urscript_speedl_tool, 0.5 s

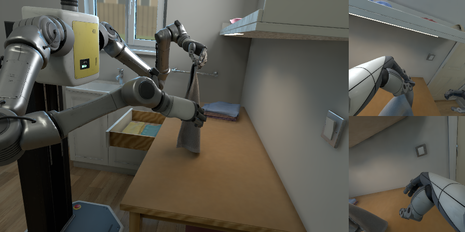R 74 264 770, 25 58 78, 95 0 -31, 43, tips 14 22 134, 25 80 136, 6 81 135, -12 81 131. L 112 116 1049, 0 67 -74, -100 0 0, 0, tips 17 -43 134, 26 -54 136, 3 -51 135, -12 -51 131. Base. Camera 1363, 3 33 94, 100 -8 0

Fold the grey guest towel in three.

speedl(in_tool([-0.002, -0.006, -0.008, 0.00, 0.00, -0.01]), a=5) # right
rq_move(149) # right
set_thumb([0.000, 0.000, 0.000]) # right
set_index([0.000, 0.000, 0.000]) # right
set_middle([0.000, 0.000, 0.000]) # right
set_ring([0.000, 0.000, 0.000]) # right
speedl(in_tool([0.007, 0.009, 0.002, 0.01, 0.00, 0.01]), a=5) # left
rq_move(255) # left
set_thumb([0.000, 0.000, 0.000]) # left
set_index([0.000, 0.000, 0.000]) # left
set_middle([0.000, 0.000, 0.000]) # left
set_ring([0.000, 0.000, 0.000]) # left
set_base([-0.197, -0.079, -0.014])
